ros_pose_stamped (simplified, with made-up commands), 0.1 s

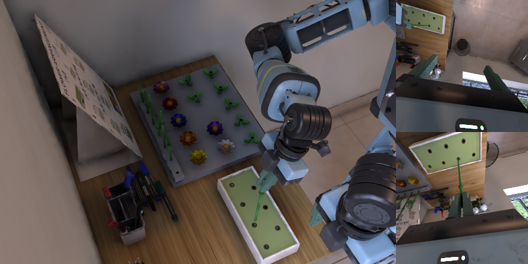R 475 -35 269, 35 0 -94, 0 100 0, 6. L 500 208 466, 0 0 -100, 0 100 0, 110. Base. Camera 812 362 1178, -24 -53 -81, -91 41 -1
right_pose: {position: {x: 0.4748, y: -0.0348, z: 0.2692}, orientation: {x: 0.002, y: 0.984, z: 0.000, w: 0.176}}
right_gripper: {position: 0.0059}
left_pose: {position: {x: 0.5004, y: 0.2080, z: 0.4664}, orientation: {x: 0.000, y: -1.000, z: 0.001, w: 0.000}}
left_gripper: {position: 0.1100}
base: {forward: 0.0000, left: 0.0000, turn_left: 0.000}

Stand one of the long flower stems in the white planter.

right_pose: {position: {x: 0.4767, y: -0.0356, z: 0.2462}, orientation: {x: 0.002, y: 0.985, z: 0.002, w: 0.172}}
right_gripper: {position: 0.0000}
left_pose: {position: {x: 0.5005, y: 0.2077, z: 0.4662}, orientation: {x: 0.001, y: -1.000, z: 0.001, w: 0.001}}
base: {forward: -0.0002, left: -0.0002, turn_left: 0.000}
